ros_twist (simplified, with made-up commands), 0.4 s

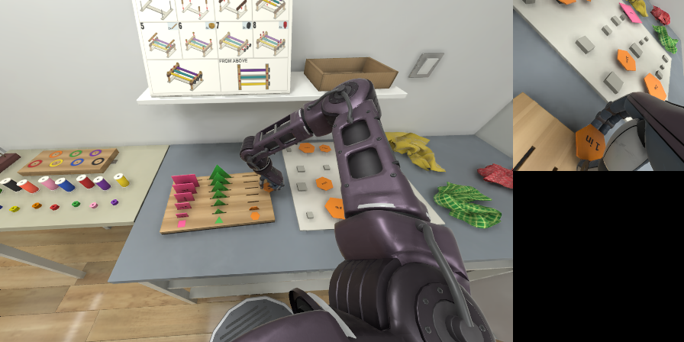R 451 -268 41, 5 19 -98, -39 -90 -20, 38, tips 13 14 104, 20 64 105, 5 65 105, -9 35 49, -18 34 45. Base. Head -28 47. Camera 122 -40 556, 60 -32 -73, -47 -88 0

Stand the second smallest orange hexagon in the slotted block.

twist: {linear: {x: 0.003, y: 0.001, z: -0.011}, angular: {x: -0.05, y: 0.03, z: -0.02}}
gripper: {position: 0.024}
thumb: {thumb_x: 0.000, thumb_y: 0.000, thumb_z: 0.000}
index: {index_x: 0.000, index_y: 0.000, index_z: 0.000}
middle: {middle_x: 0.000, middle_y: 0.000, middle_z: 0.000}
ring: {ring_x: 0.000, ring_y: 0.000, ring_z: 0.000}
little: {little_x: 0.000, little_y: 0.000, little_z: 0.000}
cmd_vel: {linear: {x: 0.000, y: 0.000}, angular: {z: 0.000}}
head: {pan: 0.00, tilt: 0.00}
